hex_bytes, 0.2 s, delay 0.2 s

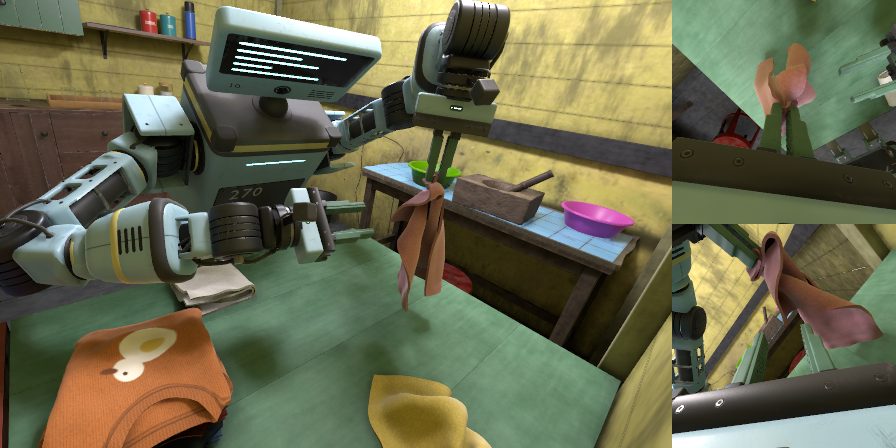R 69 216 510, 90 0 44, 34 62 -71, 40. L 182 127 527, -1 100 0, -98 -1 17, 7. Base. Camera 1203, 5 41 91, 99 -12 0

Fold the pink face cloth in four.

7FE7FE8A3800800800AA1800800800800800800F63800800800
